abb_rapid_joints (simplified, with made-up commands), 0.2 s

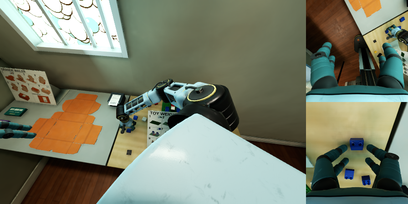R joints 46 34 -88 76 -122 61 -162, 434 -185 810, 0 0 -100, 85 53 0, 42, tips 19 -29 131, 19 30 131, -19 29 131, -19 -29 131. L joints 111 42 -93 101 -73 98 -31, 458 153 1266, 0 0 -100, 0 -100 0, 112, tips 19 66 131, 19 -66 131, -19 -66 131, -19 66 131. Torso joints 873. Base. Head -52 54. Camera 100 -58 1563, 36 -46 -81, -79 -62 0
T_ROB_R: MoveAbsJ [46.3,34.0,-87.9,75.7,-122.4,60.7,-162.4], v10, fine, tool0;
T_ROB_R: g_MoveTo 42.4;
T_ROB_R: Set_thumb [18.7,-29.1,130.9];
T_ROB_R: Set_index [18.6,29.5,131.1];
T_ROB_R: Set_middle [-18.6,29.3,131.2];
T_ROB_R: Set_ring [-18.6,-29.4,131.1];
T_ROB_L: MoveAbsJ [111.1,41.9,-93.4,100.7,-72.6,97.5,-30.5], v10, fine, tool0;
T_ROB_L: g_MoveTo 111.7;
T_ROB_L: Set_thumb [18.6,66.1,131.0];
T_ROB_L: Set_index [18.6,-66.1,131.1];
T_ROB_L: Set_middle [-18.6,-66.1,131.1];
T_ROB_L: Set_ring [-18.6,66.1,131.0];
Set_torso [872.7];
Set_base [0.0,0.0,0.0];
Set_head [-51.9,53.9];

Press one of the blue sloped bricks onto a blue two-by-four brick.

T_ROB_R: MoveAbsJ [45.8,33.2,-88.1,74.2,-122.7,59.7,-162.6], v40, fine, tool0;
T_ROB_R: g_MoveTo 27.3;
T_ROB_R: Set_thumb [18.7,-23.1,130.9];
T_ROB_R: Set_index [18.6,23.5,131.1];
T_ROB_R: Set_middle [-18.6,23.3,131.2];
T_ROB_R: Set_ring [-18.6,-23.4,131.1];
Set_head [-51.8,53.9];
